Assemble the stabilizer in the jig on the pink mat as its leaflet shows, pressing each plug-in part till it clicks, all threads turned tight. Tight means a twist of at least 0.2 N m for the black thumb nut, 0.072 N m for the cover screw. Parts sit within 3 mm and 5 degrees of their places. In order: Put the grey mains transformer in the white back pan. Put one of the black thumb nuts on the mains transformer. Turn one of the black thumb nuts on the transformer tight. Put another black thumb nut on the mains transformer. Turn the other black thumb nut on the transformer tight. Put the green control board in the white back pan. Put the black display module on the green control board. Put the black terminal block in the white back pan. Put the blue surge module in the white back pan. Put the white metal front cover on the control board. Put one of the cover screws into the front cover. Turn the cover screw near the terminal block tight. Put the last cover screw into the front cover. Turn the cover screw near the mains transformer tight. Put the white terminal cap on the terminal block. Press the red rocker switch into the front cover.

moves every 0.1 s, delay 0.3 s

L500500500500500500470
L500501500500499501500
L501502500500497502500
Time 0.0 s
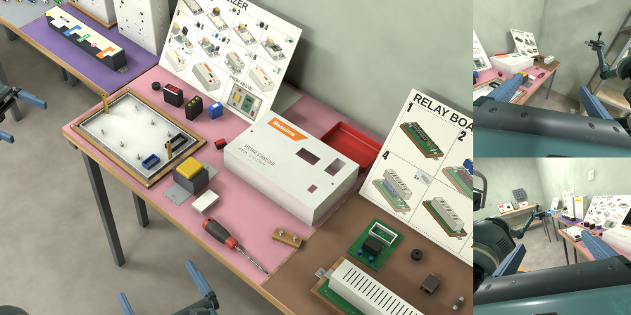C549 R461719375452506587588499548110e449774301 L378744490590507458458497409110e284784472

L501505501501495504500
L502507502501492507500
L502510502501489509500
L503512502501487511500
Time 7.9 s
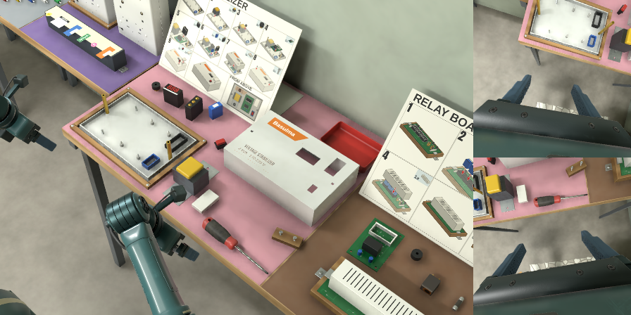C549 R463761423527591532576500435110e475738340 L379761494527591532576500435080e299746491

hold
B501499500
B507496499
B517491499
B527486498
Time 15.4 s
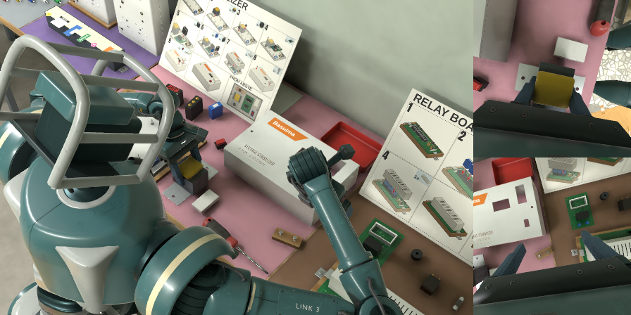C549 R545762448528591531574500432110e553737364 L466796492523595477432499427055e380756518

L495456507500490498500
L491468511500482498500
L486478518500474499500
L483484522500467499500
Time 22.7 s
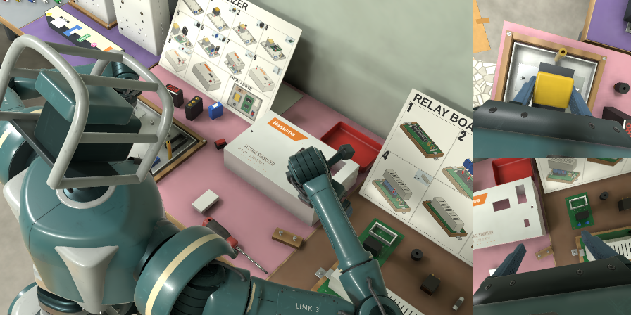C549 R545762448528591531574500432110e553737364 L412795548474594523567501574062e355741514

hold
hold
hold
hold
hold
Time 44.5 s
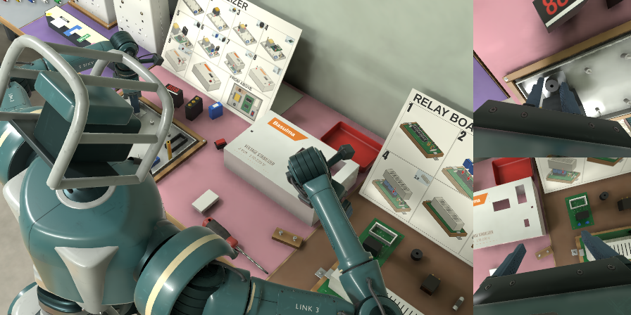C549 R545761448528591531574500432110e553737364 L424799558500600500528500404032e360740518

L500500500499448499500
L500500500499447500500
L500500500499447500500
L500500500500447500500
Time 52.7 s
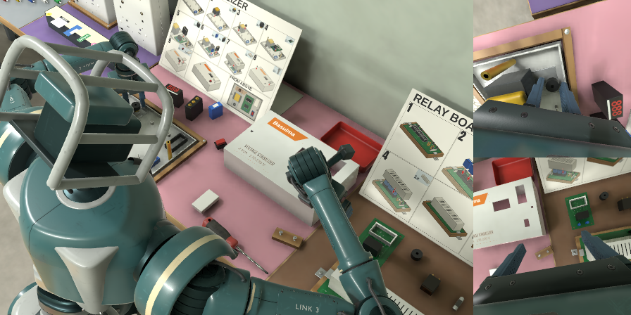C549 R544761448528591531574500432110e553737365 L424799558500600500590500544031e360742517

L500500500499448499500
L500500500499447500500
L500500500500451500500
L500500500500469500500
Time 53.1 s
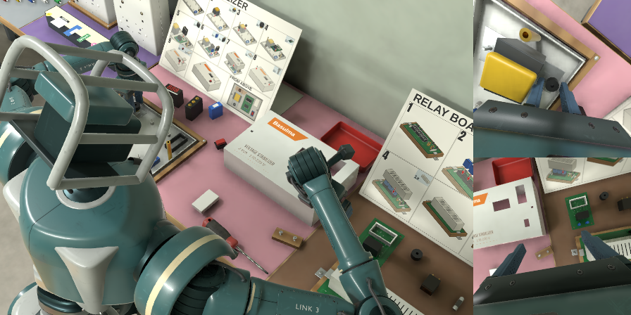C549 R544761448528591531574500432110e553737365 L424799558500600500533500594031e361744517

L500500500500488500468
L500500500
hold
hold
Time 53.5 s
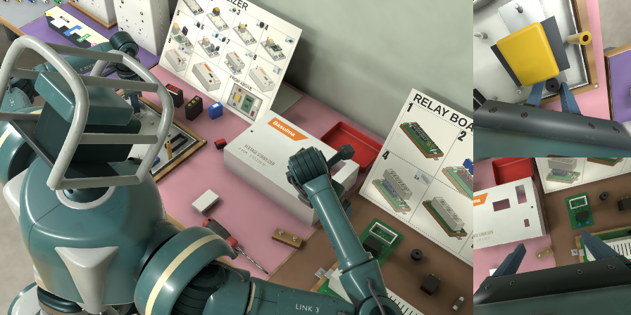C549 R544761448528591531574500432110e553737365 L424799558500600500477500597031e361745516

L500500500500504500500
L500500500500523500500
L500500500500543500500
L500500500501553500500
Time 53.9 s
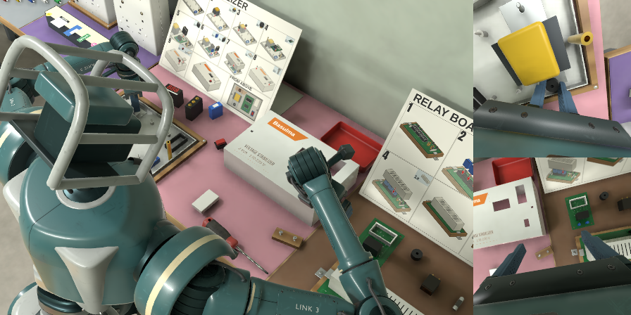C549 R544761448528591531574500432110e553737365 L424799558500600500477500597024e361745516

L500500500501555500500
L500500500501554500500
L500500500501554501500
L500500500501554501500
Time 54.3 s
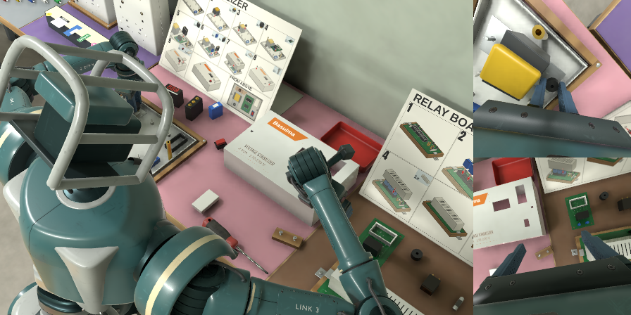C549 R544761448528591531574500432110e553737364 L423799559500600500538500593023e361744517

L500500500501555500500
L500500499501555500500
L500500499501554500500
L500500499501555500500
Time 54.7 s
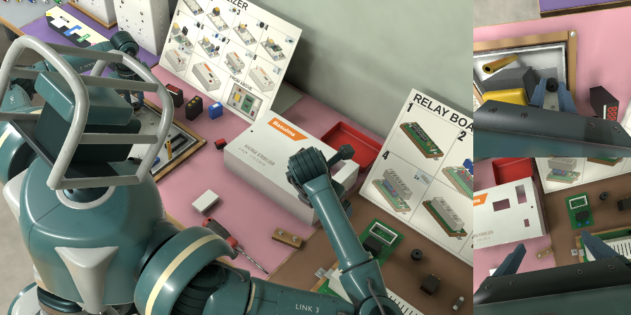C549 R544761448528591531574500432110e553737365 L424799559500600500593500537023e361743517

L500500499501556500500
L500500499500555500500
L500500499500555500500
L500500499500555500500
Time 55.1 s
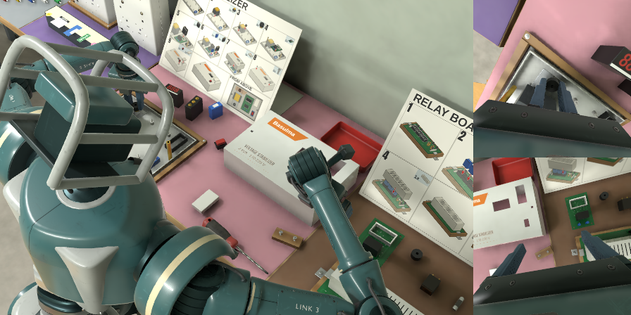C549 R545762448528591531574500432110e553737364 L424799559500600500591500459023e361741517

L500500500501554500500
L500500500501554500500
L500500500501555501500
L500500500501555501500
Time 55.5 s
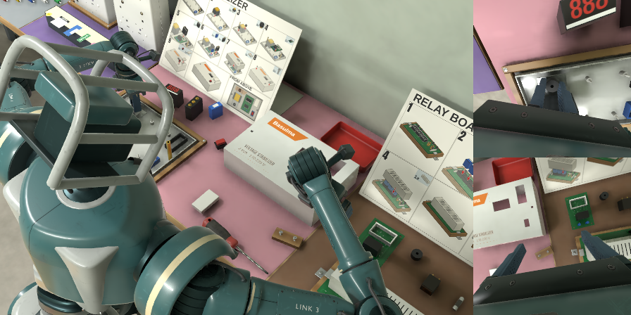C549 R544761448528591531574500432110e553737365 L424799559500600500532500405023e360740518

L500501500501555500500
L500501500501555500500
L500501500501555500500
L500501500501556500500
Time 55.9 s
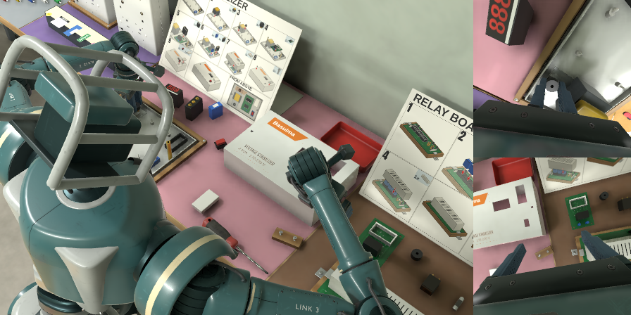C549 R544761448528591531574500432110e553737364 L424799558500600500454500411023e361740518

L500501500501552500500
L500500500501534500500
L500500500500514500500
hold
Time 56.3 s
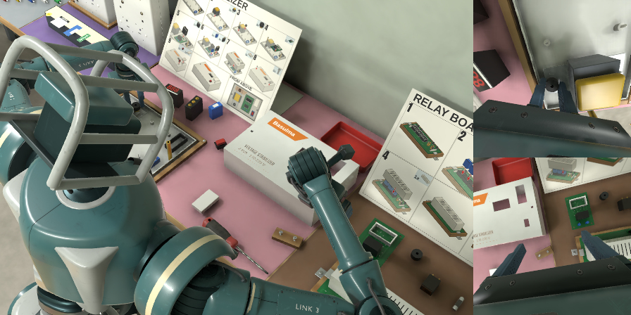C549 R544761448528591531574500432110e553737364 L424799559500600500408500461024e360739518

hold
L500500500500512500500
L500500500500522500500
L500500500500517500500
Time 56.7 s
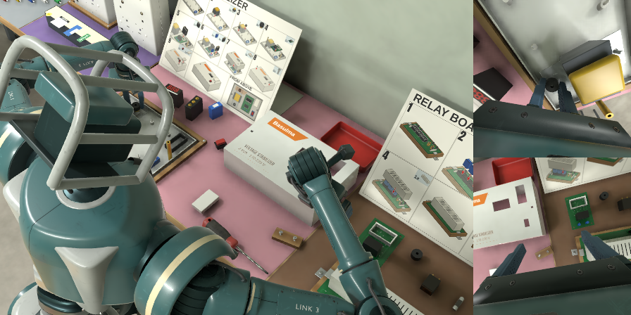C549 R544762448528591531574500432110e553737364 L424799558500600500400500490025e360738518

hold
hold
L500500500501511500500
L500500500501521500500
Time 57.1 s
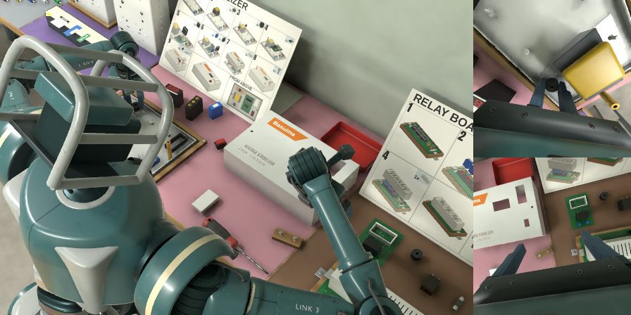C549 R544761448528591531574500432110e553737364 L424799558500600500401500511024e360738518

L500500500500516500500
L500500500500507500500
hold
hold
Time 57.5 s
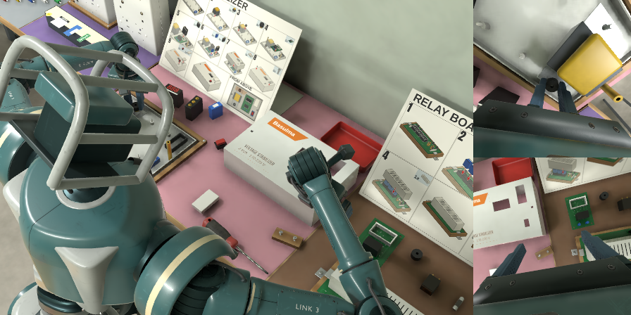C549 R544761448528591531574500432110e553737365 L424799559500600500404500528023e360738518

L500500500500501500500
L499500500500500500510
L499500500500500500507
hold
hold
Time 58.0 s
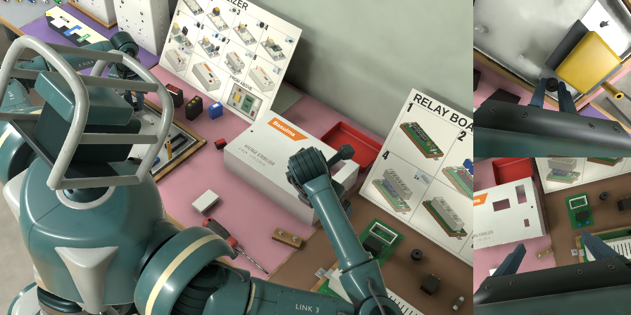C549 R544761448528591531574500432110e553737365 L424799559500600500405500531023e360738518

hold
hold
R504501499500504501460 L500496500
R509502498499509502460 L500491500
R516503496499516503460 L500484500
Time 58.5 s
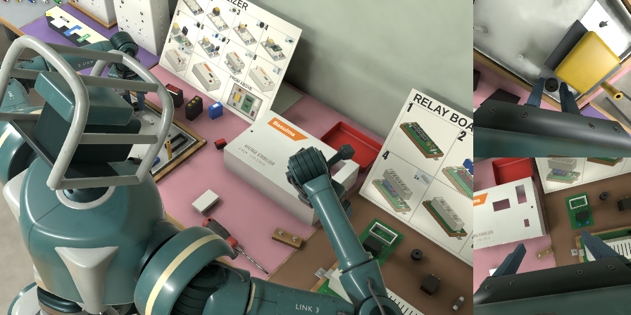C549 R544761448528591531574500432110e553737364 L423799559500600500405500531030e360738518

R522503494499522504460 L500479500
R526504493498527505460 L500472500
R528505492498530506460e501496506 L501467499500498500500
R529506492498531506500e503488502 L503468497499494500500
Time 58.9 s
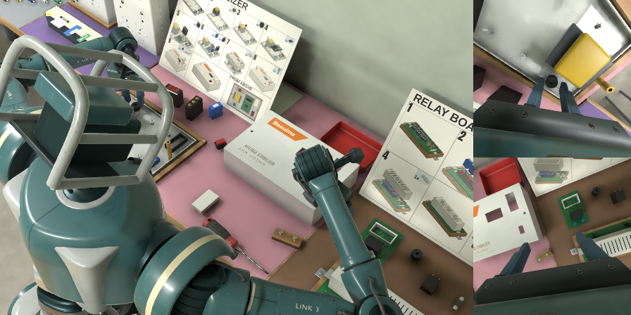C549 R549762447530592525561502421086e553738365 L423794559500600500405500531030e360737518

R530505491498532506500e503485504 L505473494498489499500
R531505491498533507500e503488505 L510479490496482499500
R530506492499533507500e502490505 L513484487495475499500
R530508492501533506500e501494504 L515487484495471499500
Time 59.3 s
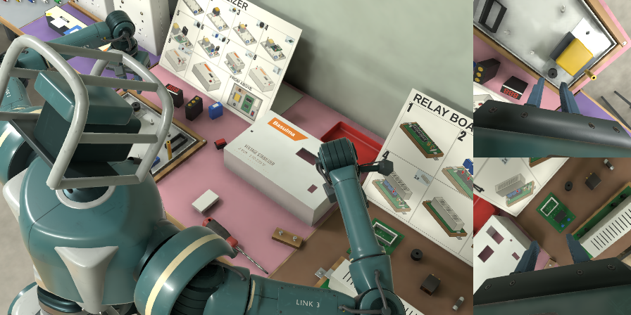C549 R562765443529595509520503402050e553736367 L424781558500600499403501525030e360734519

R530509493502533505500e500499503 L515488484495470499500
R530512493503533505500e500503505 L516491483494469499500
R530512495504533505500 L517491484494468499500
R529512495505532505500 L517491484494468498500
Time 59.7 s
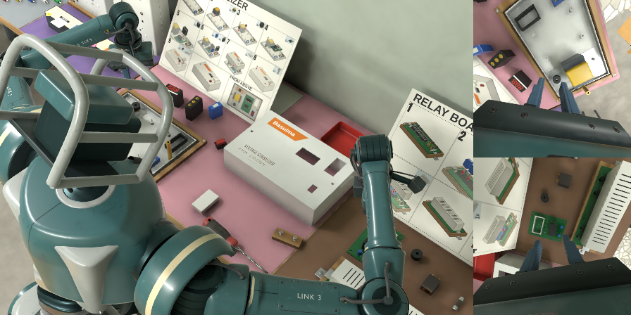C549 R573767440521598497477502403042e554731369 L429775553503600495400502493030e362733520

R529513494505532505500 L517491484495468497500
R528513495505531504500 L517492484496468496500
R526512496504529503500 L518493484496467496500
R522513496504524503500 L518493485496466495500
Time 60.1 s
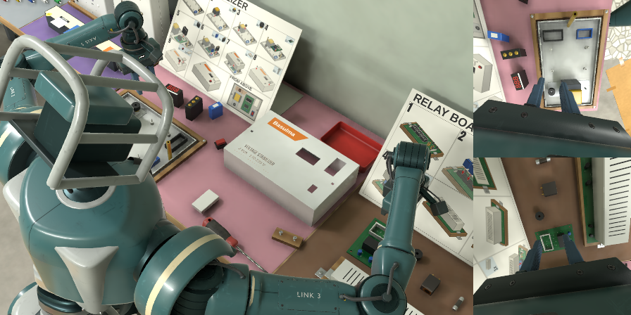C549 R586772438510599495433503426042e554733372 L436771546508599489414502448030e365734521

R517514497503518502500 L518493485496467495500e496497499
R510512498502511501500 L517493486497468495500
R505508500501505500500 L517493487498469495500
R502504500 L517495487498469495500
